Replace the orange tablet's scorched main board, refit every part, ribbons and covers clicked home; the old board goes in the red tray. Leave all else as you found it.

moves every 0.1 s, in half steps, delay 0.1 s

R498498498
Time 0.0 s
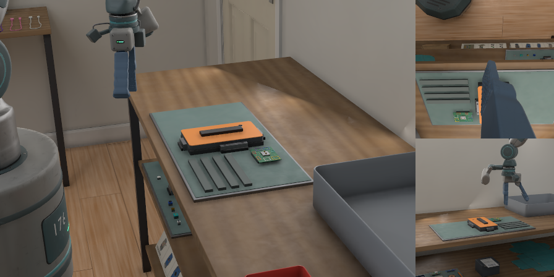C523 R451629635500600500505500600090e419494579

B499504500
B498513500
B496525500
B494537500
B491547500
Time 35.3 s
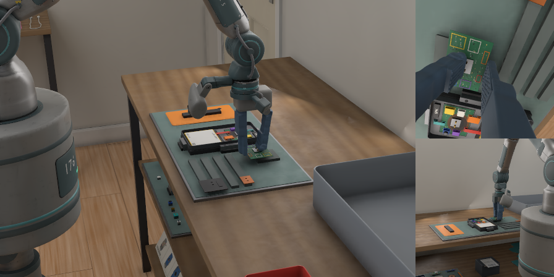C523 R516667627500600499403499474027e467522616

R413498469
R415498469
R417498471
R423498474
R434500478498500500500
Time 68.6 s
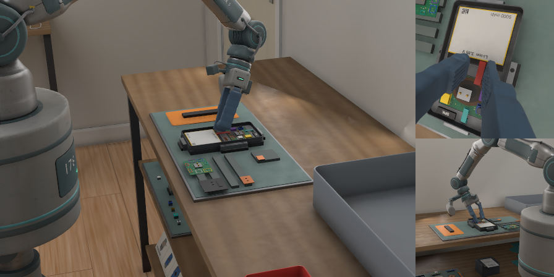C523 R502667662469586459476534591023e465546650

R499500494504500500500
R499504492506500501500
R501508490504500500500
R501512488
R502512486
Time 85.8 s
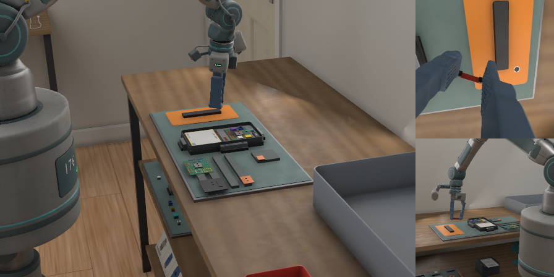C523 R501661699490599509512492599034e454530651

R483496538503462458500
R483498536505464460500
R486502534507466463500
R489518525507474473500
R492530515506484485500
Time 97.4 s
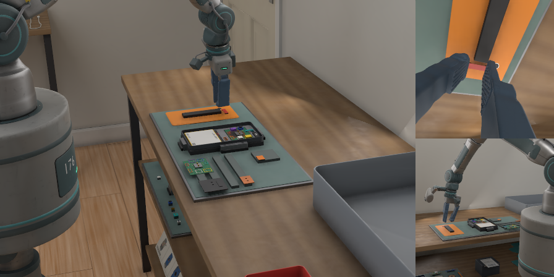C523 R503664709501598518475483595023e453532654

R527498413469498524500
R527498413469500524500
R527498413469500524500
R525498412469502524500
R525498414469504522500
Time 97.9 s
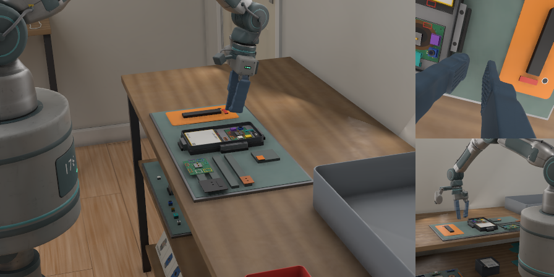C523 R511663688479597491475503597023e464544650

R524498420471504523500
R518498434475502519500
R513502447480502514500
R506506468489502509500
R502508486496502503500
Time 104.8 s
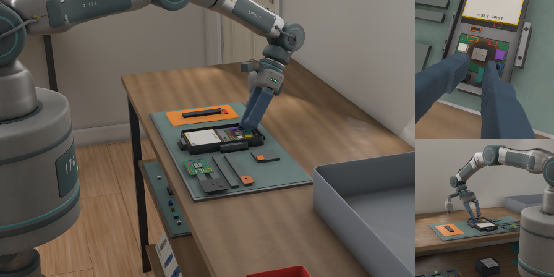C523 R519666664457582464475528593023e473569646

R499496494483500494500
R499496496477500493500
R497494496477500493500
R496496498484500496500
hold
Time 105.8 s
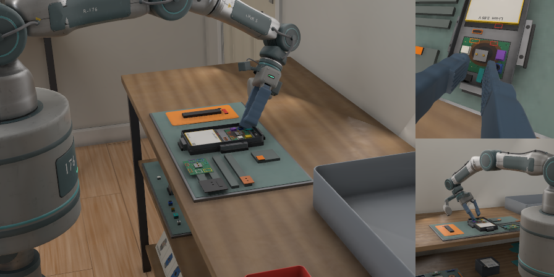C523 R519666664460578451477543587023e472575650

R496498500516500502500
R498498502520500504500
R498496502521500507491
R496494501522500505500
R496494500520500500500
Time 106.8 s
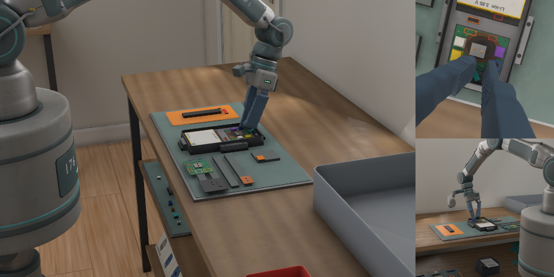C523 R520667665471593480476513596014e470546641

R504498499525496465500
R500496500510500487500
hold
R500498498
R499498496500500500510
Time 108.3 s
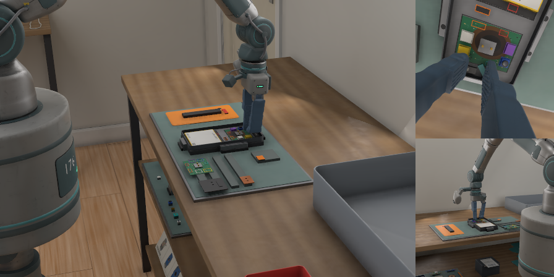C523 R522667663494600498474500597024e467533636

R498500500
R496500501
hold
R496500503
R494500503500500498500
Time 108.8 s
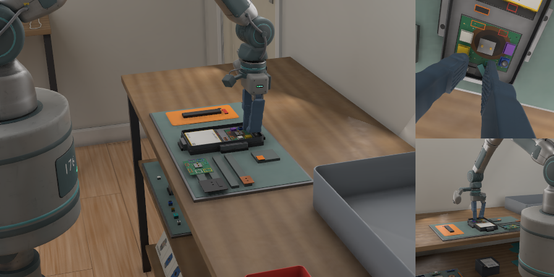C523 R522667663494600498475500597024e467533636

R492500501500500496500
R492500501500500496500
R492500499502500496500
R494500499502500496500
hold
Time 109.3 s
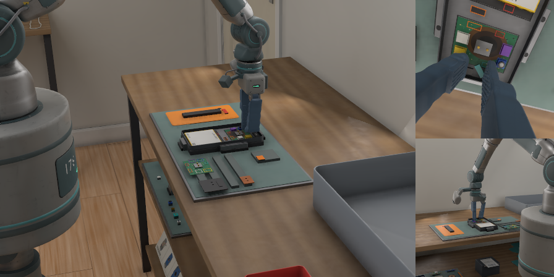C523 R521667664497600499475500597024e465532636

R496500500
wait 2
R498500498500500502500
hold
R500500498
R502500498
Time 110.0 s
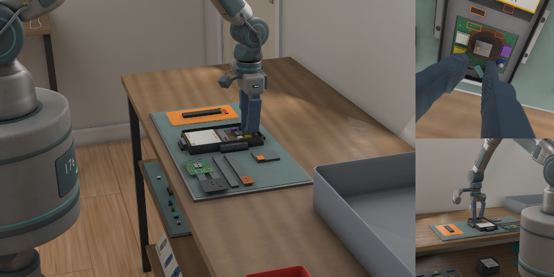C523 R521667664497600499475500597024e465532636

hold
hold
hold
hold
hold
R498496498500500502500
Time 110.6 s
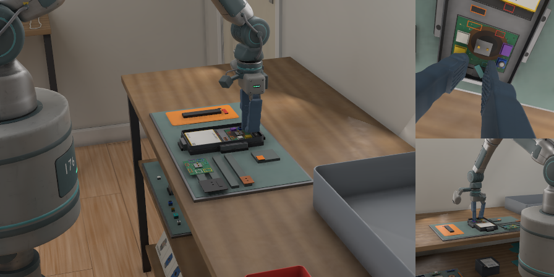C523 R521667664497600499475500597024e466532636

R498494498497500506500
R501494494496500514500
R503494492495500522500
R503496492496500518500
hold
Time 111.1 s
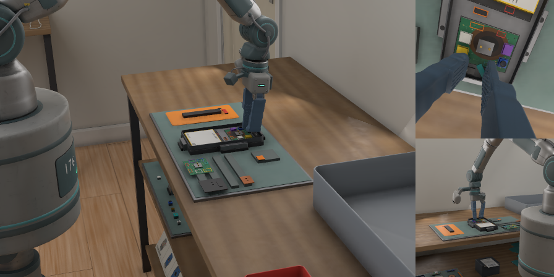C523 R522667663487599496475500597024e468536636

R496500498500500502500
hold
R498500500
hold
hold
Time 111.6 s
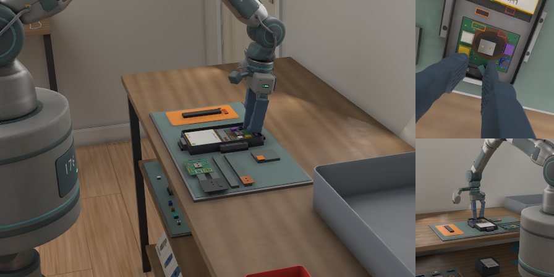C523 R522667662483598496475500597024e469538636

hold
R498500502
R498500504
R496500503
R496500503
R494500501
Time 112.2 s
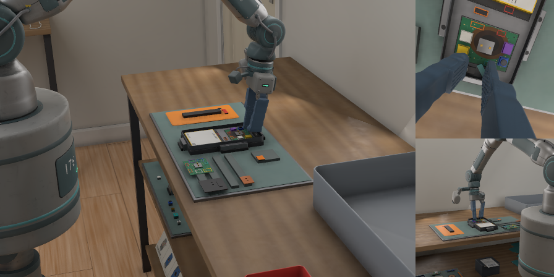C523 R522667663483598495475500597024e469538636

hold
R496500500
hold
hold
R496500500500506500500
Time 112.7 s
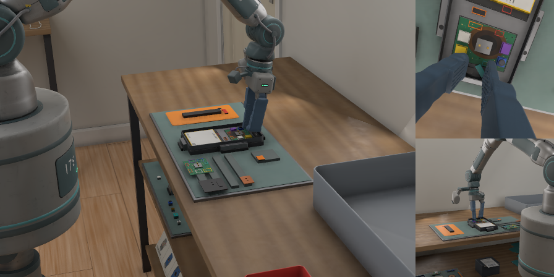C523 R521667664483599495475500597024e469538636

R496500500500514500500
R496500500500520500500
R496500500500524500500
R496500500500524498500
R494500499500524498500
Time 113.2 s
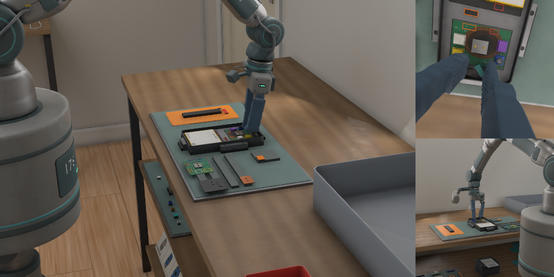C523 R521667664483599498488500599024e469538636

R494500499500526498500
R494500501500524500500
R496500500500514500500
hold
hold
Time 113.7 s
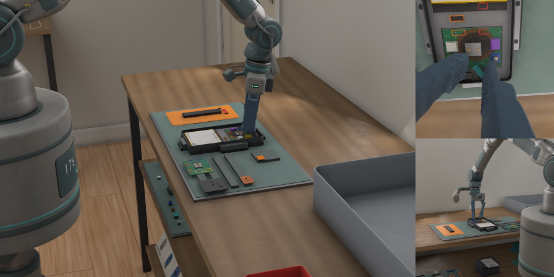C523 R521667665484599501508500600024e469537635

R498498498
R498494498500502500496
R499492496500506498500
R499490494499514496500
R501492492497530492500
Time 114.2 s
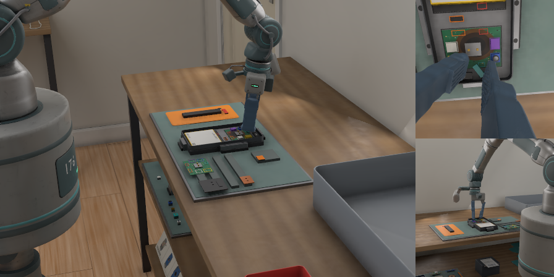C523 R521666664485599501510500599022e468536635

R501494490497542490500
R502496486496554487500
R502496482492562485500
R502498482488564486500
R504496484488564486500
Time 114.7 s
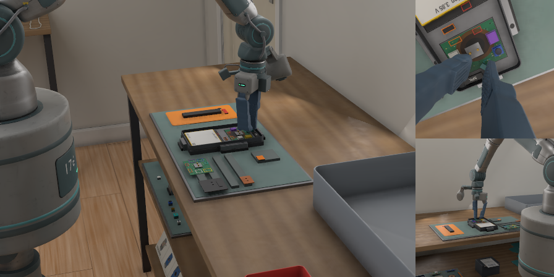C523 R522666661495600501551502586020e466531634

R502498484487562488500
R502496484487558490500
R502498486487550494500
R501498488488538497500
R499500492492526497500
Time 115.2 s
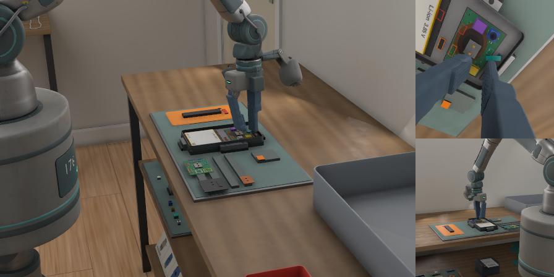C523 R523666658502599489589503546020e465530636

R499500496496514498500
R498498498498506500500
hold
hold
R498500498
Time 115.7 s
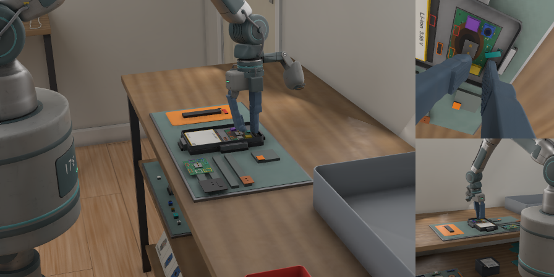C523 R523666657501599485594504534020e465532637

R496502498
R496502498
R498502498
R496500500
hold
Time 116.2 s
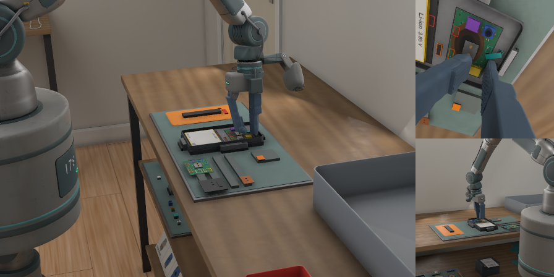C523 R523667657501599485594504534020e465532637

R494498501
R494498501
R494496501
hold
R496496501
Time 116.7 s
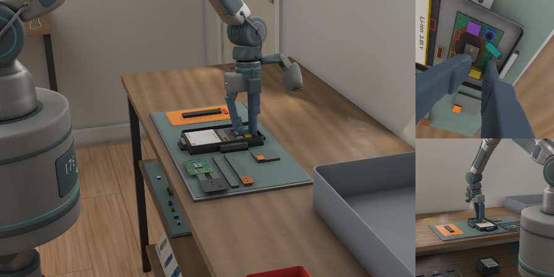C523 R522667657501599485594504534020e465532638

R496498501
R496498500
hold
hold
R497490506506496501500
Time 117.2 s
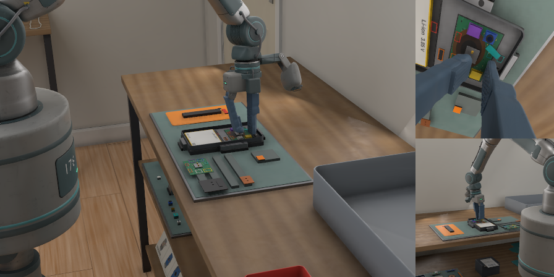C523 R522667658501599485594504534020e465532638

R496486514512492503500
R492488529521484509500
R491494543529476514500
R493498543529474514500
R494502535525480511500
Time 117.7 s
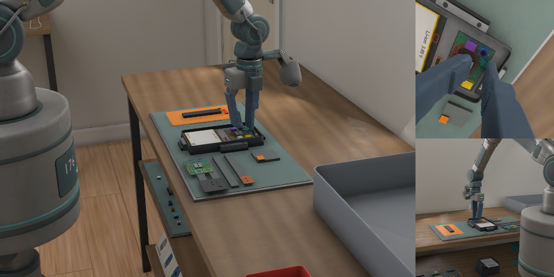C523 R520666665495600501588504547020e465531636

R496504520515488508500
R495506505
R496502498
hold
R499496494
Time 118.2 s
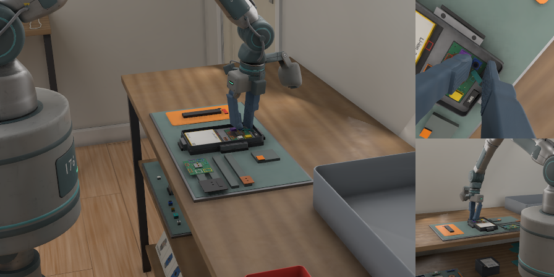C523 R520667669490599509584504554020e467534635

hold
R499498496
R499498496
R498496498
R498492500
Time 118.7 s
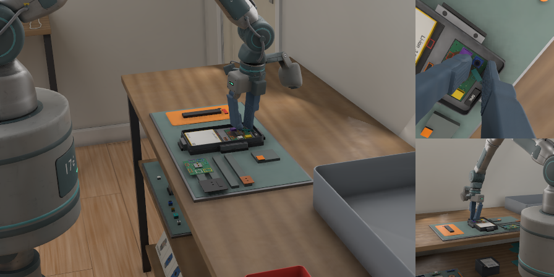C523 R520667668490599509584504554020e467533634

R498486500
R498484500
R498488500
hold
hold
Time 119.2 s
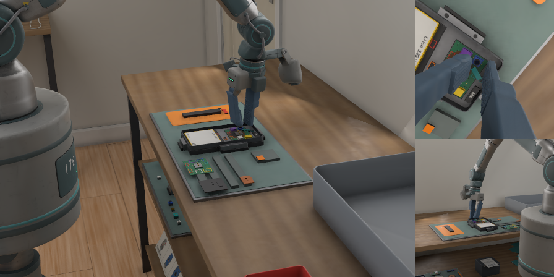C523 R520665668490599509584504554020e467532634

R496496498500492500509
R497494496500482498500
R495494493500468498500
R491494493500454498500
R489496491499442496500
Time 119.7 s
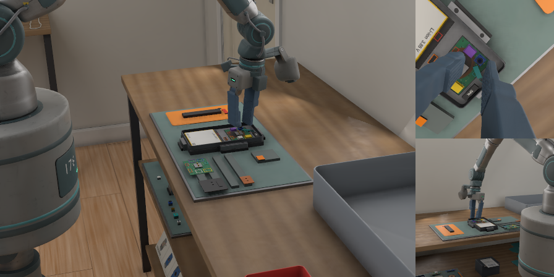C523 R519665668489599508576503565029e466532634

R489498489499434496500
R489498489500430496500
R487498488502430496500
R487496488502430496500
R487496490502430496500
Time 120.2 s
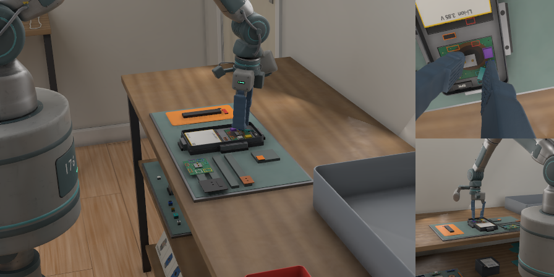C523 R517665665490599501524501597029e465530636

R487498488502430496500
R489498489502432496500
R489496489502430498500
R489496491502430498500
R487498490504430499500
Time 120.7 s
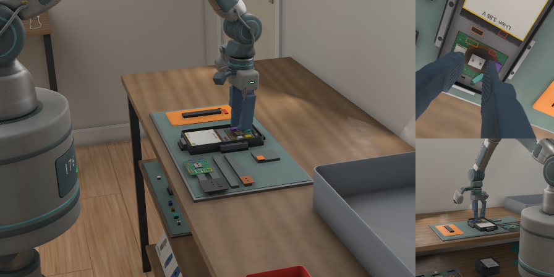C523 R514665663494600498452499588029e463528636

R487498488504430499500
R489496489504430499500
R489496489504430500500
R487496488504430500500
R487498488504432500500
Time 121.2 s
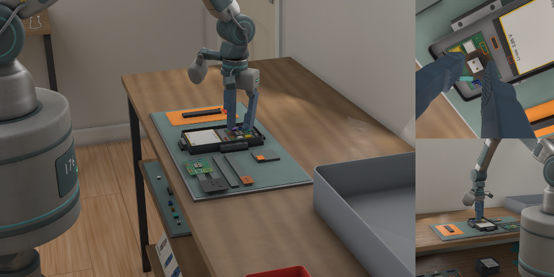C523 R511665660496600498408497539029e462525635

R487498490502434502500
R489498491502436502500
R491498491502446502500
R493500493502460502500
R495504495502476502500
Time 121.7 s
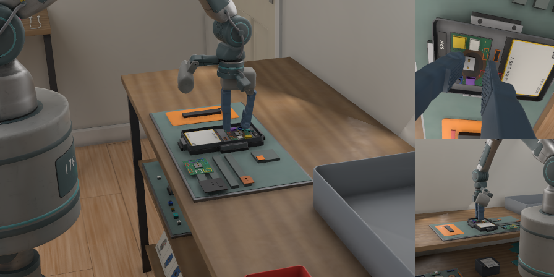C523 R509665658495600498401495486029e461524634

R497508496500488500500
hold
hold
R498498500
hold
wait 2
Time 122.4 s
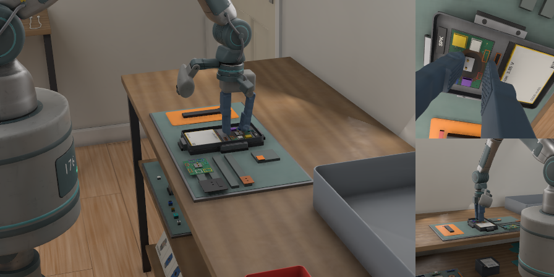C523 R508667658495600498403494475029e462525634

R496504498
R494510497
R496510498
R498504500
hold
R500502500
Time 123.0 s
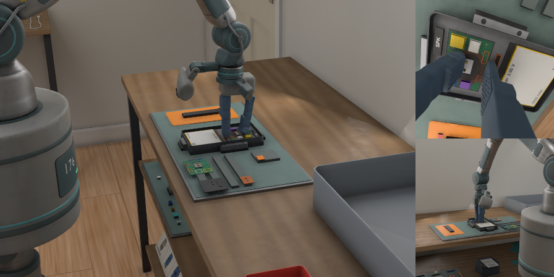C523 R508668657495600498403495475029e462526635

R500502500502498502492
hold
R498502498500500500494
hold
hold
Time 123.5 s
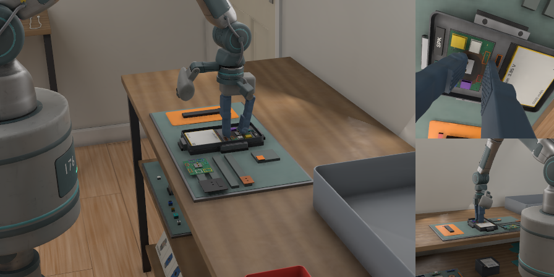C523 R508668658495600498403495474026e462526634

hold
R498502498500500500496
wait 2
R498500498
R498498498
R498496498
R498494498500500502500
R498490498500500500500
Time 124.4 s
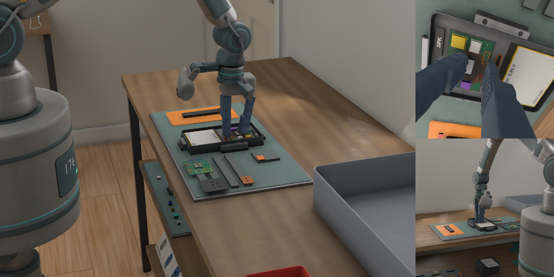C523 R508668658495600498404494474026e462526634

R498488498
R498484498
R497484494
R495486477
R491488461
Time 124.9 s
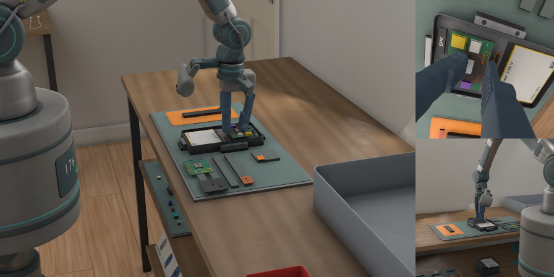C523 R508666657495600498404494474025e461524634

R489492446
R486496438
R484498434
R484496432
R486496434
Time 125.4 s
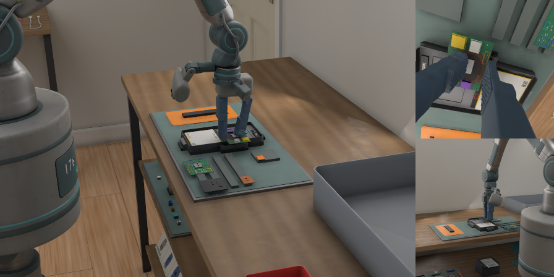C523 R505665643495600499403494474025e461519626

R486496434
R486498434
R484500436
R488506448
R491512463
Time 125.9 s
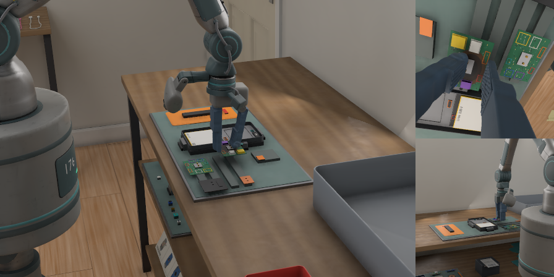C523 R502665625495600499404494474025e462516615

R495516479
R497514494
R498508500
hold
hold
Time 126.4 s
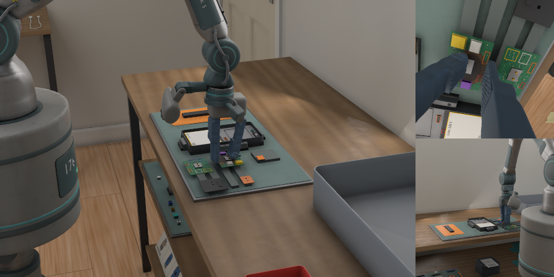C523 R501669620494600498404494474025e464518613

hold
R498504500502500498500
R498510500502500496500
R498508498
R498504498
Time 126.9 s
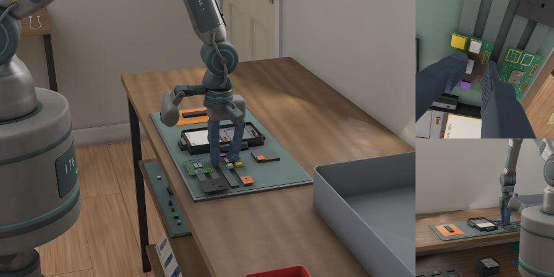C523 R501670620496600499403496474025e465519613

R498500498
R498498500500500500510
R498498500500500500503
hold
R498496498
R498494498
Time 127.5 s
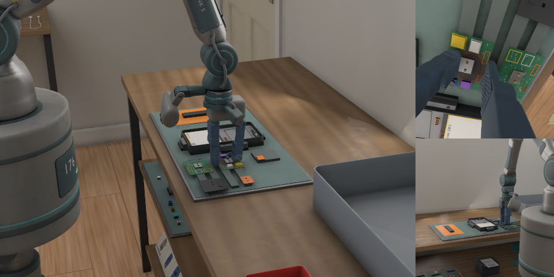C523 R501670620496600499403496474030e465519613

hold
hold
R498496500
hold
hold
hold
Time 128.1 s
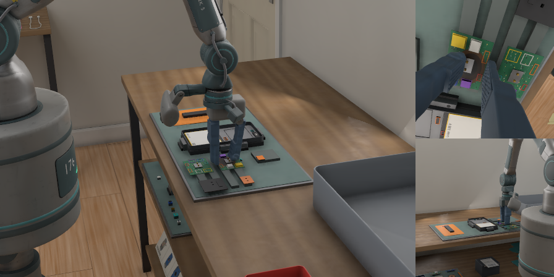C523 R501670620496600499403496474028e465518613

R498488498
R498476500498502500492
R504470502491510505500
R509474505484520512500
R519484508476528517500
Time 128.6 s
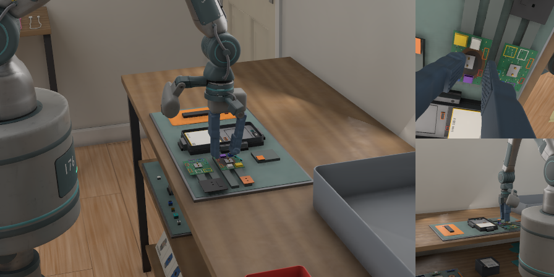C523 R501666621495600497403494478028e463516614

R521494509471534523500
R521498511471534525500
R519498508475530523500
R515502508481524520500
R511506505488518517500
